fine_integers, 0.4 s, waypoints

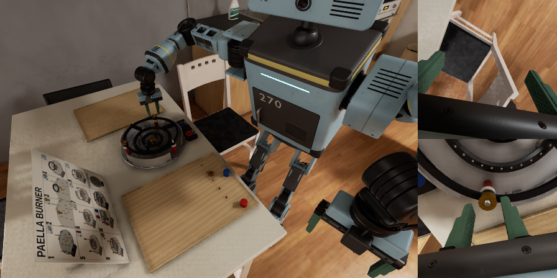R 296 -590 115, -1 0 -100, 93 -37 0, 36. L 466 336 354, 0 0 -100, 0 100 0, 110. Base. Camera 762 269 815, -51 -50 -70, -69 72 -1
29608,-58986,11463,25983,17649,-116,3608,46572,33572,35404,-20,31416,-4,11000,0,0,0

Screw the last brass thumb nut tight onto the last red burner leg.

29942,-54100,15766,22314,22111,-188,3608,46560,33586,35393,-19,31413,-1,11000,4,-23,-2
